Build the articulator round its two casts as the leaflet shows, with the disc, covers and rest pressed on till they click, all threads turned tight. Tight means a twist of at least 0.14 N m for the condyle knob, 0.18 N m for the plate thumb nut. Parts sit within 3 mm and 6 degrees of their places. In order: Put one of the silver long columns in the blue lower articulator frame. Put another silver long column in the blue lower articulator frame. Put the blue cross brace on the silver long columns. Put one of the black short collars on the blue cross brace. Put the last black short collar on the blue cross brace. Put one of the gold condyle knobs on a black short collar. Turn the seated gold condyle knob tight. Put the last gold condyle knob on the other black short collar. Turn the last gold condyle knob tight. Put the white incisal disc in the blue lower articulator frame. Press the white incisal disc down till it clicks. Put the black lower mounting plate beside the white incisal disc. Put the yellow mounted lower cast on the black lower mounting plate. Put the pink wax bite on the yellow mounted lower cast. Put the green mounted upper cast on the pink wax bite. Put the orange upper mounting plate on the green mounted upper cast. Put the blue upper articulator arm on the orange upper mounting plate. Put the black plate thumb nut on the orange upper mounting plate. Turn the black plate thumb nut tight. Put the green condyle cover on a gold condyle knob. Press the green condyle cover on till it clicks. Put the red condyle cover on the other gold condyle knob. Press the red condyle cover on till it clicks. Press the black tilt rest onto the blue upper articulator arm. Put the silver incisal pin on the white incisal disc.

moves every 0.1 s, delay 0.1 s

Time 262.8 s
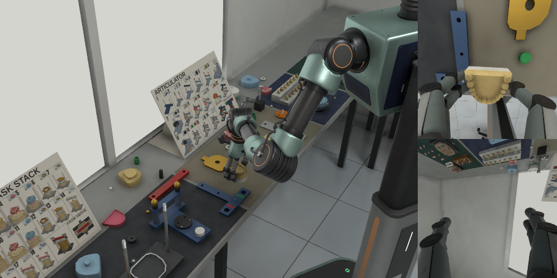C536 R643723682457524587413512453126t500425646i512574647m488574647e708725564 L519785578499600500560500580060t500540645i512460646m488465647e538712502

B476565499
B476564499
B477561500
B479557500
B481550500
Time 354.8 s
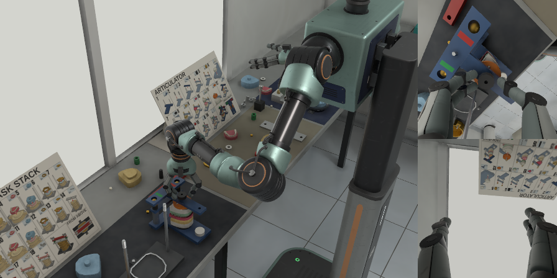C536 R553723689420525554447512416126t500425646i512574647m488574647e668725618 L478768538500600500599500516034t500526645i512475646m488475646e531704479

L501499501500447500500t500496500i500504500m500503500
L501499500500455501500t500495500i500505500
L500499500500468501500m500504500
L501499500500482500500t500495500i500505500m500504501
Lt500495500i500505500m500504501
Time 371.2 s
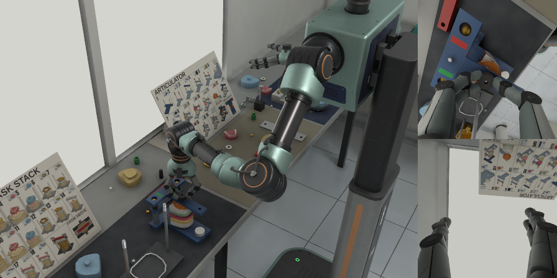C536 R553723689420524554447512416126t500425646i512574647m488574647e668725618 L478769537500600500592500461017t500517644i512483646m488482645e532704479

L500503499500555500500
L500502499499556500500
L500502499499556499500
L500503500500556499500
L500502500500556500500
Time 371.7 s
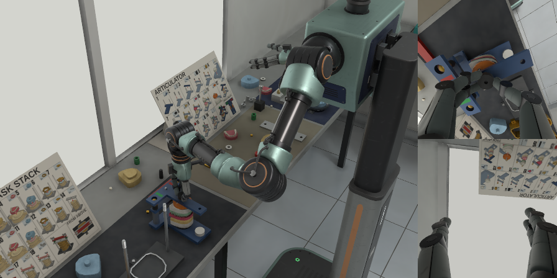C536 R553723689420524554447512416126t500425646i512574647m488574647e668725618 L477769537500600500515500401017t500517644i512483646m488482645e531704480

L500502500500556500500
L500502500499556500500
L500502500499555500500
L500502501500556500500
L500502501500557500500
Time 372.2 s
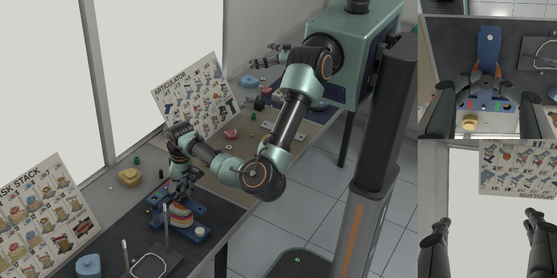C536 R553723689420524554447512416126t500425646i512574647m488574647e668725618 L477769537500600500425500434017t500517644i512483646m488482645e531704480

L501502501500557500500
L501502501500556500500
L501502501500557500500
L501502501500553501500
L501502501500544501500
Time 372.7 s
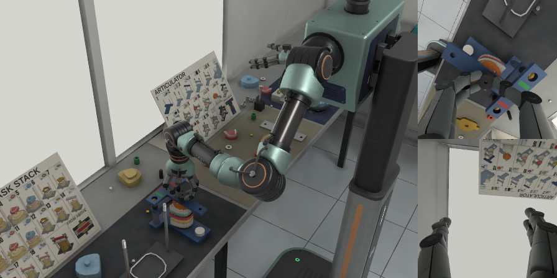C536 R553723689420524554447512416126t500425646i512574647m488574647e668725618 L477769538500600500405500530017t500517644i512483646m488482645e531705480

L501502500500531500500
L501502500500516500500
L501502500500507500500
L501500500
L501498500t500474487i500522491m500522491
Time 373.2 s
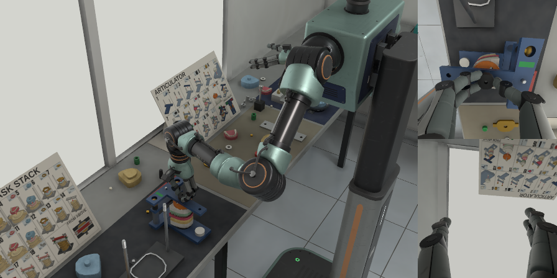C536 R553723689420524554447512416126t500425646i512574647m488574647e668725618 L477769538500600500423500564017t500517644i512483646m488482645e532705481

Lt500491497i500508498m500508498
Lt500501500i500499500m500499500
Lt500502500i500498500m500498500
Lt500502500i500497500m500497500
Lt500503500i500496500m500497500
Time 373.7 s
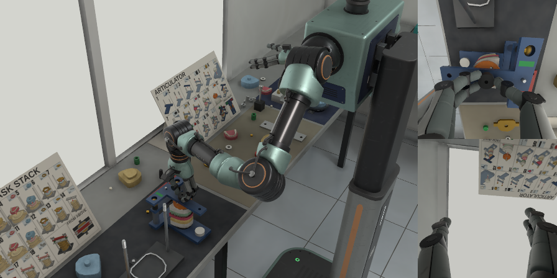C536 R553723689420524554447512416126t500425646i512574647m488574647e668725618 L477769538500600500423500564023t500520645i512481646m488479646e531705480

hold
hold
Lt500502500i500497500m500499500
Lt500503500m500498500
L501499500500499500500
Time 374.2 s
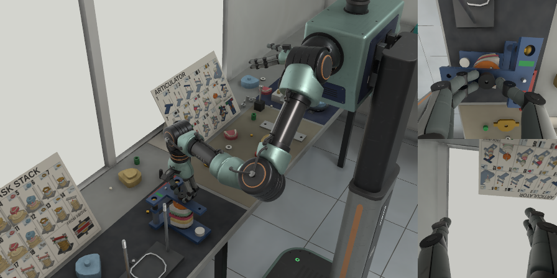C536 R553723689420525554447512416126t500425646i512574647m488574647e668725618 L477769538500600500423500564030t500524645i512476646m488476646e531705480

L501498500500492500500t500502500
L501497500500483500500t500501501
L501498499500467500500
L501499499500453501500i500499500
L501499499500447501500
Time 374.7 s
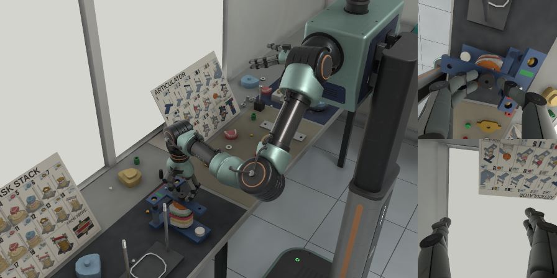C536 R553723689420525554447512416126t500425646i512574647m488574647e668725618 L477769538500600500403500523034t500526646i512475646m488475646e531704480

L501499499500446500500
L501499499500445500500
L502499500500444500500
L502499500500445500500
L502499499500444500500
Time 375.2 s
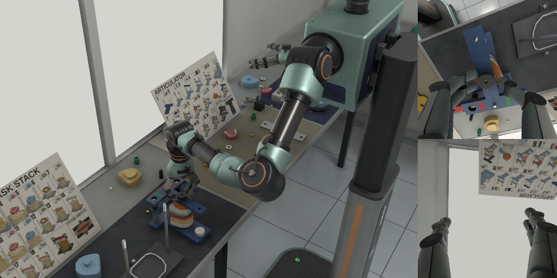C536 R553723689420525554447512416126t500425646i512574647m488574647e668725618 L477769537500600500428500431034t500526646i512475646m488475646e531704479

L502499499500444500500
L502499500500445500500
L502499500500445500500
L502499500500445500500
L502499501500445500500
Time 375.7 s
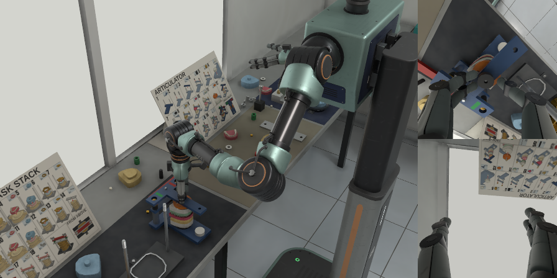C536 R553723689420525554447512416126t500425646i512574647m488574647e668725618 L477769537500600500521500402034t500526646i512475646m488475646e531703479

L502499501500445500500
L502499501500444501500
L502499500500444501500
L502499501500444500500
L501499501500446500500
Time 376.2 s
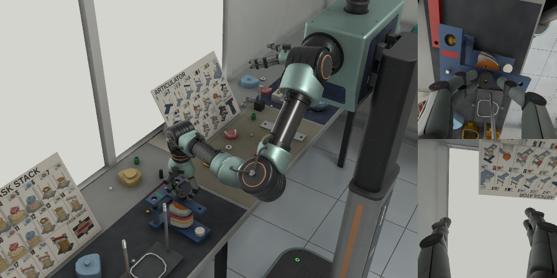C536 R553723689420525554447512416126t500425646i512574647m488574647e668725618 L478769537500600500594500466034t500526646i512475646m488475646e531704479

L501499501500445500500
L501499501500445500500
L500499501500445501500
L500499501500447501500t500496500i500504500m500503500
L501499500500457500500t500495500m500504500
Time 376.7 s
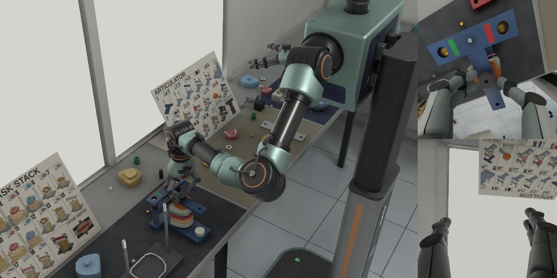C536 R553723689420525554447512416126t500425646i512574647m488574647e668725618 L478769538500600500580500560033t500525646i512475646m488476646e532704480

L501499500500467500500t500495500i500504500
L501499500500482500500t500495500i500504500m500504500
Lt500495500i500504500m500504500
L501499500500499500500t500499500i500501501m500504501
Li500499500m500504501
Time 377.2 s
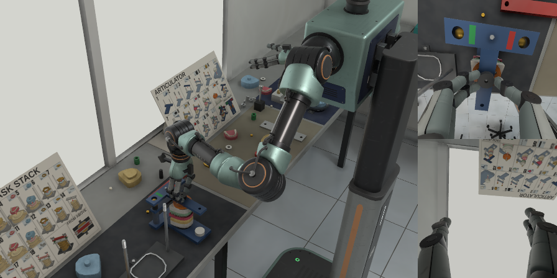C536 R553723689420525554447512416126t500425646i512574647m488574647e668725618 L478769538500600500557500582023t500520646i512479647m488481647e531704480

Lt500485494i500511496m500509497
Lt500472487i500521492m500518492
L501502500t500475488i500519493m500516492
L501504500500502501500t500473486i500521491m500519491
L501503500500507501500t500472485i500522491m500520491
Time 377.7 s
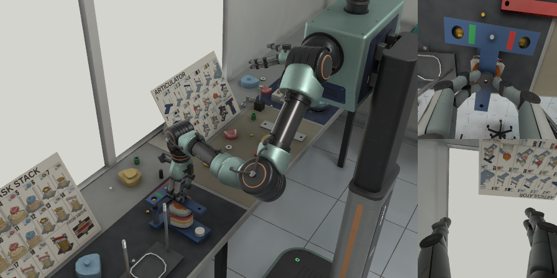C536 R553723689420524554447512416126t500425646i512574647m488574647e668724618 L478769538500600500558500582018t500517645i512481646m488483646e532705480

L501502499500516500500t500470483i500525489m500523490
L501502499500532499500t500467480i500528487m500526488
L501502499500547499500t500465479i500529487m500527487
L501502499500553500500t500466479
L501502499500555500500
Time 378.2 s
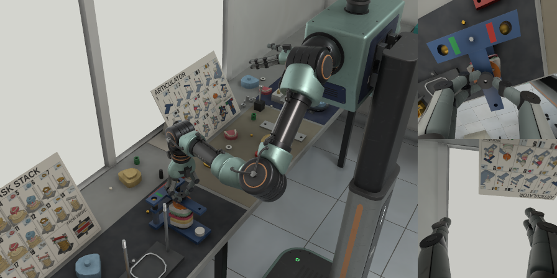C536 R553723689420524554447512416126t500425646i512574647m488574647e668725618 L478769538499600500595501532017t500516644i512481646m488483646e532704480

L501502499500557499500
L501502499500557499500
L500502500500557500500
L500502500500556500500
L501502500500556499500
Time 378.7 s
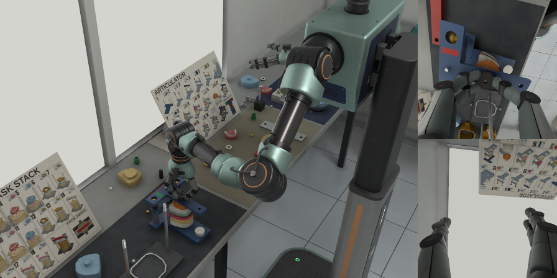C536 R553723689420524554447512416126t500425646i512574647m488574647e668725618 L478769537499600500576501435017t500516644i512481646m488483646e532704479

L501502500500555499500
L501502501500556500500
L501502501500556500500
L501502501499557500500
L501502500499557500500
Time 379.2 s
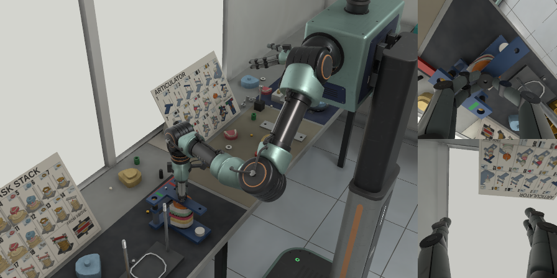C536 R553723689420524554447512416126t500425646i512574647m488574647e668725618 L477769537500600500486500401017t500516644i512481646m488483646e532704480

L501502500500556500500
L501502500500556499500
L501502501499556500500
L501502501499557500500
L502501501500557500500
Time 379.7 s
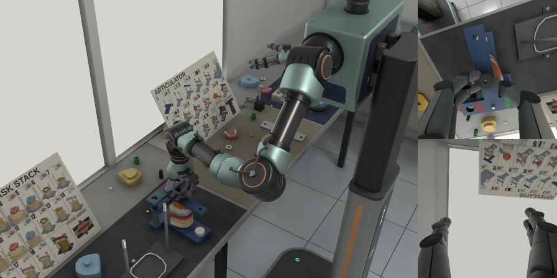C536 R553723689420524554447512416126t500425646i512574647m488574647e668725618 L477769537500600500408500461017t500516644i512481646m488483645e531705480

L502501501500556500500
L502502500500555500500
L502501500500554500500
L502501500500543500500
L502502500500530500500
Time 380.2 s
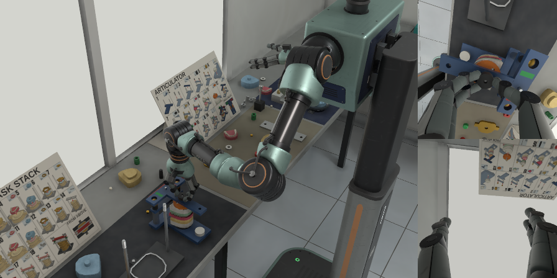C536 R553723689420525554447512416126t500425646i512574647m488574647e668725618 L477769538500600500414500551017t500516644i512481646m488483646e532705481

L502501499500517500500
L501501499500508500500
L501500499
L501498500t500474486i500523490m500521490
Lt500491497i500508498m500508498
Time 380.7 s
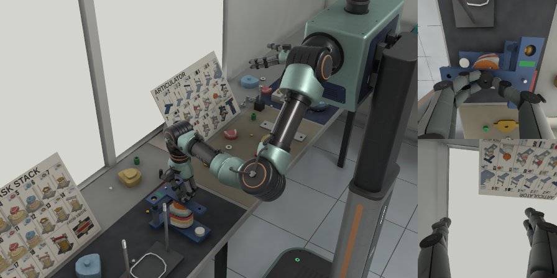C536 R553723689420525554447512416126t500425646i512574647m488574647e668725618 L477769538500600500423501564017t500516644i512481646m488483646e532705481

Lt500501500i500499500m500499500
Lt500502500i500498500m500498500
Lt500502500i500497500m500497500
Lt500503500i500496500m500496500
Lt500506500i500495500m500494500
hold
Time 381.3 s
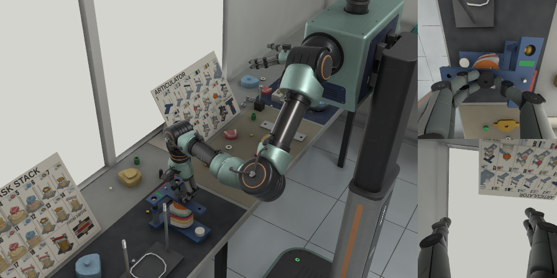C536 R553723689420525554447512416126t500425646i512574647m488574647e668725618 L477769538500600500423500564026t500521645i512477646m488478646e532705481

Li500499500m500498500
hold
L502499500500498500500t500501500
L501498500500492500500
L501497499500483500500
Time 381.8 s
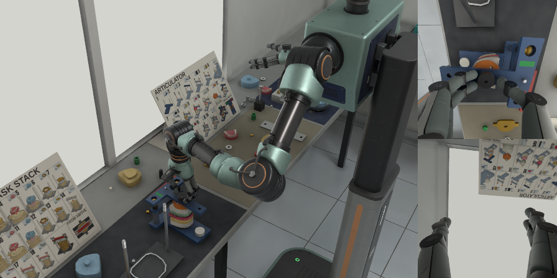C536 R553723689420525554447512416126t500425646i512574647m488574647e668725618 L477769538500600500420500560034t500526645i512475646m488475646e531705481

L501498499500468500500
L501499499500453501500
L501499499500446501500
L501499499500445500500
L501499499500445500500
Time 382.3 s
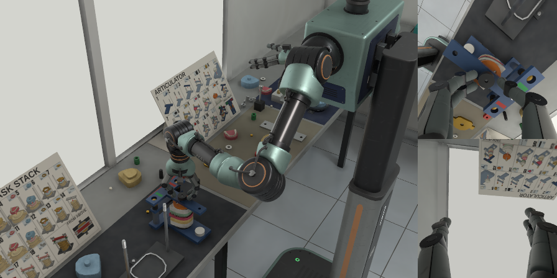C536 R553723689420525554447512416126t500425646i512574647m488574647e668725618 L477769537500600500402500483034t500526645i512475646m488475646e531704480

L501499500500446500500
L502499500500445500500
L502499499500445500500
L502499499500446500500
L502499500500445500500
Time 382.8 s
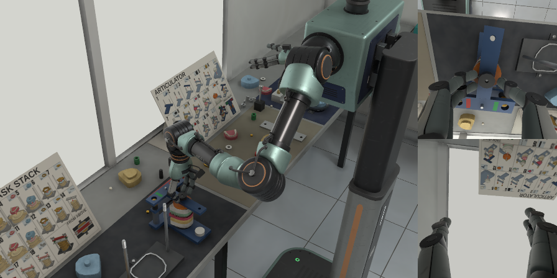C536 R553723689420525554447512416126t500425646i512574647m488574647e668725618 L477769537500600500461500408034t500526645i512475646m488475646e531703479

L502499500500444500500
L502499500500445500500
L502499500500445500500
L502499501500445500500
L502499501500445500500
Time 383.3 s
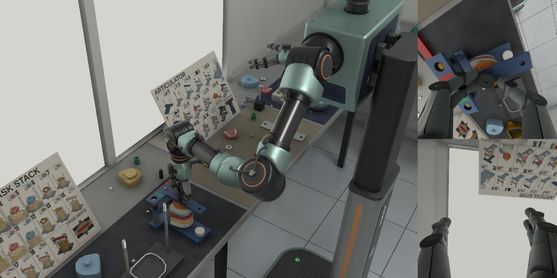C536 R553723689420525554447512416126t500425646i512574647m488574647e668725618 L478769537500600500558499418034t500526645i512475646m488475646e531703479

L502499501500445501500
L502499501500445501500
L501499501500445500500
L501499501500446500500
L501499501500445500500
